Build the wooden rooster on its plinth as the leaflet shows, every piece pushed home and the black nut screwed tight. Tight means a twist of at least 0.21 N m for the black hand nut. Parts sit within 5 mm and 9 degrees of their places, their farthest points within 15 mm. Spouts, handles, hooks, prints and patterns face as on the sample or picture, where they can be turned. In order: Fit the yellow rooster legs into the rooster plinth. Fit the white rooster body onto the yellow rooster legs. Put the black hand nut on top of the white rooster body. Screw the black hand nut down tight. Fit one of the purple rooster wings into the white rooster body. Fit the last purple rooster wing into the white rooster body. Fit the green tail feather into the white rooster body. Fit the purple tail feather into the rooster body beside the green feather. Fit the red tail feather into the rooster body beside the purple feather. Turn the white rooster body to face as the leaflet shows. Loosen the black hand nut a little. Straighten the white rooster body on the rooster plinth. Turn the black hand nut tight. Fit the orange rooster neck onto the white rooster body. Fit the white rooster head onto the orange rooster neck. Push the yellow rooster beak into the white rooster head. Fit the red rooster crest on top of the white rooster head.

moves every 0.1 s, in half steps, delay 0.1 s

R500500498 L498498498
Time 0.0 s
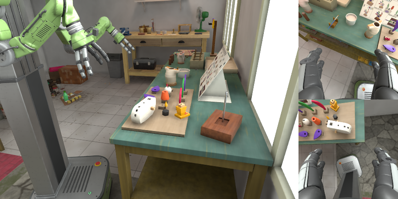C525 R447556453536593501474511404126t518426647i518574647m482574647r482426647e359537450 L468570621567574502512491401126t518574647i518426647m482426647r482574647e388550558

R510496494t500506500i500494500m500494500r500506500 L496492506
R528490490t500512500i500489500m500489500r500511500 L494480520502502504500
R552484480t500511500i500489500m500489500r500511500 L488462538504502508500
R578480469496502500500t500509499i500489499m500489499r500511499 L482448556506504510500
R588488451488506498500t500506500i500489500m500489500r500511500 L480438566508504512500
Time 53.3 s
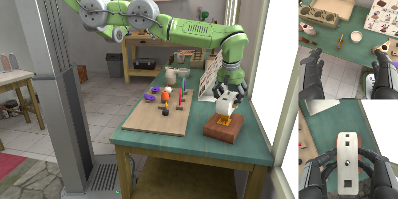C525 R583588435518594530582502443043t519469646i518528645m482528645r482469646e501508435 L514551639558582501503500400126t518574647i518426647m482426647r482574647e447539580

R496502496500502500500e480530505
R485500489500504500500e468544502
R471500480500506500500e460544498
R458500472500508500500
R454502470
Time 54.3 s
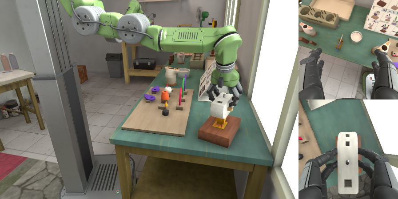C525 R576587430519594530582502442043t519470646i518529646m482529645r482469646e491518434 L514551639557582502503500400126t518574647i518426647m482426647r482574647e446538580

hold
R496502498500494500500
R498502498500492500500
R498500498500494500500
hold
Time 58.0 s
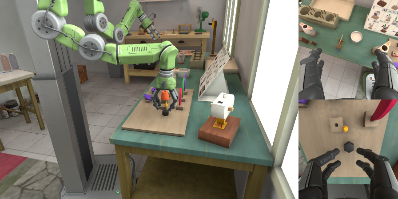C525 R519609462495600499596504473042t518471647i518529647m482529647r482471647e446536455 L515551639557582502503500400126t518574647i518426647m482426647r482574647e447539580

hold
hold
R500500498
hold
R500500498
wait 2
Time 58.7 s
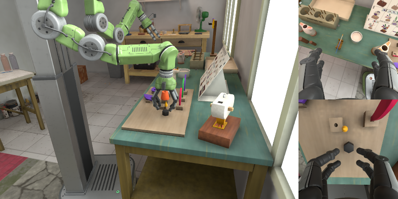C525 R519609462496600500596504473042t518471647i518529647m482529647r482471647e446536455 L515551639557582501503500400126t518574647i518426647m482426647r482574647e447539580

R498506498504500496500
R498514496506500494500
R498528494506500494500
R498536494506500496500t500503500i500497500m500497500r500503500
R498536496t500509500i500492500m500491500r500509500
R498528498500500498500t500513500i500488500m500488500r500513500
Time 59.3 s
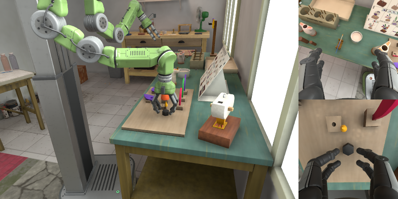C525 R519614462499600504596502474041t518472647i518528647m482529647r482472647e444538454 L515551639557582501503500400126t518574647i518426647m482426647r482574647e447539580

R498514500t500513500i500488500m500488500r500513500
R498504500t500503498i500495498m500495498r500505498
Rt500515492i500476489m500480490r500520490
Rt500528484i500459475m500466478r500534477
Rt500535480i500453469m500462473r500538473
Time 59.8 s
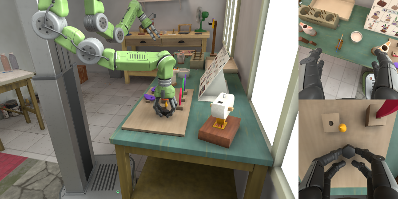C525 R519618462500600504596501473025t518480647i518521646m482514644r482487644e444540454 L515551639557582501503500400126t518574647i518426647m482426647r482574647e447539580

Ri500454470m500471480r500529479
Rt500536480i500453470m500470481r500530480
R498498498m500470480
R498496498i500452469
R500480496
R508462492500498500500
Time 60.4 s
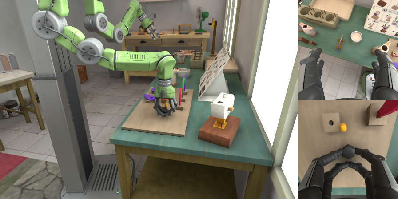C525 R519618462500600503596501474023t518482646i518521646m482505640r482496641e444540454 L515551639557582501503500400126t518574647i518426647m482426647r482574647e447539580

R527446481500496500500
R546442465500496500500
R566438454500494500500
R573438448498492500500
R577436446498492500500
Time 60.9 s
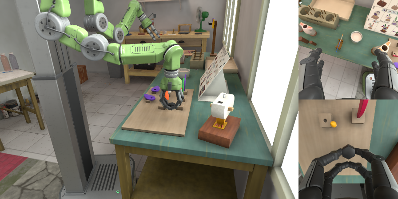C525 R528605455500600503597501477023t518482646i518521646m482505640r482496641e451535453 L515551639557582501503500400126t518574647i518426647m482426647r482574647e447539580

R577436446498492500500
R575438446498492498500
R575438446498494498500
R571442448498494498500
R571442450498492498500
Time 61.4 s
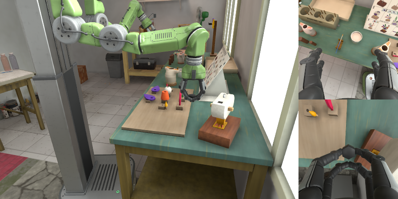C525 R549589442500600502599500484023t518482646i518521646m482505640r482496641e472526448 L515551639557582502503500400126t518574647i518426647m482426647r482574647e447539580

R567448452498492500500
R566450454498494500500
R562456457498494498500
R558460459498494496500
R546476467
